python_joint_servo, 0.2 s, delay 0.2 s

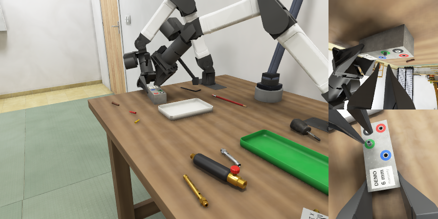R joints -23 19 120 50 53 75, 365 -283 27, 12 60 -79, 98 -19 0, 50. L joints 60 44 65 26 93 2, 363 -216 72, 40 -60 -70, 84 55 1, 15. Camera 774 597 325, -43 -82 -37, -88 47 -3
right.servo_j([-0.407, 0.339, 2.091, 0.870, 0.924, 1.305])
right.gripper.move(0.050)
left.servo_j([1.052, 0.766, 1.130, 0.445, 1.624, 0.033])
left.gripper.move(0.015)

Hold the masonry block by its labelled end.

right.gripper.move(0.040)
left.servo_j([1.052, 0.766, 1.130, 0.434, 1.624, 0.033])
left.gripper.move(0.000)
